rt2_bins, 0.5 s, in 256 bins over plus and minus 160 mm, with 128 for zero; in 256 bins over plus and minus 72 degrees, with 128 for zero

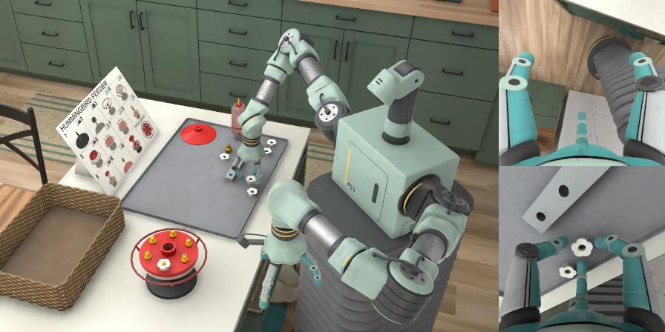R 153 -517 30, 0 0 -100, -89 46 0, 45, tips 0 -31 146, 26 16 146, -27 15 147. L 429 142 324, 0 0 -100, 0 -100 0, 142, tips 0 82 147, 71 -41 147, -71 -41 147. Base. Camera 921 884 1362, -37 -68 -63, -88 47 1

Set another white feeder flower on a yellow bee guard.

0 128 128 126 128 128 128 183 128 131 128 125 127 128 132 125 128 128 128 128 128 128 128 0 128 128 128 128 128 128 128 128 128 128 128 128
